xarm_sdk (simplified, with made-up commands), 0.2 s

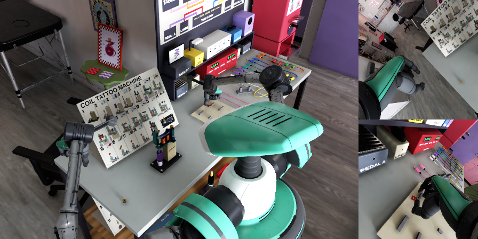R 567 -526 932, 9 3 -99, 28 -96 -1, 11, tips 17 28 106, 18 65 108, 6 43 74, -10 40 66, -22 39 60. L 472 257 1199, -1 0 -100, -98 18 1, 17, tips 15 -25 124, 15 -69 126, 7 -44 74, -10 -40 66, -21 -39 59. Base. Camera -223 566 1950, 51 -56 -65, -74 -67 0
right.set_servo_cartesian([567.2, -526.4, 931.6, -179.6, -5.7, 16.4])
right.set_gripper_position(98)
right.move_thumb(17.1, 28.0, 106.4)
right.move_index(17.7, 65.0, 107.6)
right.move_middle(6.2, 43.2, 74.0)
right.move_ring(-9.8, 40.1, 66.1)
right.move_little(-21.5, 38.9, 59.9)
left.set_servo_cartesian([472.4, 257.3, 1199.4, 179.6, 0.1, -100.3])
left.set_gripper_position(149)
left.move_thumb(14.7, -24.6, 124.2)
left.move_index(15.4, -68.9, 125.7)
left.move_middle(6.5, -44.0, 74.0)
left.move_ring(-9.9, -40.3, 65.9)
left.move_little(-21.2, -39.3, 59.1)
base.move(0.0, 0.0, 0.0)

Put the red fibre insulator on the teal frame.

right.set_servo_cartesian([567.5, -526.5, 921.2, -179.8, -5.8, 16.2])
right.move_thumb(17.2, 27.9, 106.0)
right.move_index(17.6, 66.0, 107.4)
right.move_middle(5.7, 43.2, 73.8)
right.move_ring(-9.9, 40.2, 66.3)
right.move_little(-20.8, 39.5, 59.4)
left.set_servo_cartesian([472.3, 257.4, 1199.4, 179.6, 0.1, -100.3])
left.set_gripper_position(150)
left.move_thumb(14.9, -25.3, 124.1)
left.move_index(15.3, -68.5, 125.7)
left.move_ring(-10.0, -40.5, 65.6)
left.move_little(-21.0, -39.3, 59.2)
base.move(0.1, 0.0, 0.0)
